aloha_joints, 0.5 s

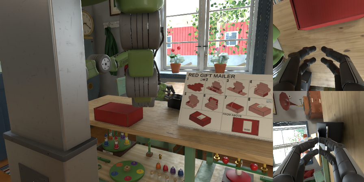R joints -28 17 34 44 -46 -59 -96, 773 -26 115, 90 -28 -32, -31 10 -95, 0, tips 18 -4 145, 18 6 146, -18 5 145, -18 -5 145. L joints -2 26 63 16 65 -138 -45, 629 135 129, -8 -19 -98, 21 96 -21, 12, tips 18 14 146, 18 -14 147, -18 -15 147, -18 15 147. Torso joints 709. Base. Camera -416 -500 403, 83 52 -21, 52 -85 -3
[-0.027, 0.462, 1.099, 0.274, 1.129, -2.417, -0.785, 0.10, 0.018, 0.014, 0.146, 0.018, -0.014, 0.147, -0.018, -0.015, 0.147, -0.018, 0.015, 0.147, -0.494, 0.291, 0.594, 0.765, -0.809, -1.022, -1.676, 0.00, 0.018, -0.004, 0.145, 0.018, 0.006, 0.146, -0.018, 0.005, 0.145, -0.018, -0.005, 0.145, 0.709, 0.000, 0.000, 0.000]

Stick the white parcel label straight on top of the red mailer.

[-0.028, 0.462, 1.100, 0.275, 1.128, -2.416, -0.784, 0.10, 0.018, 0.014, 0.146, 0.018, -0.014, 0.147, -0.018, -0.015, 0.147, -0.018, 0.015, 0.147, -0.527, 0.052, 0.950, 0.926, -0.375, -1.339, -1.943, 0.00, 0.018, 0.014, 0.134, 0.018, -0.022, 0.128, -0.018, -0.022, 0.128, -0.018, 0.021, 0.129, 0.709, 0.000, 0.000, 0.000]
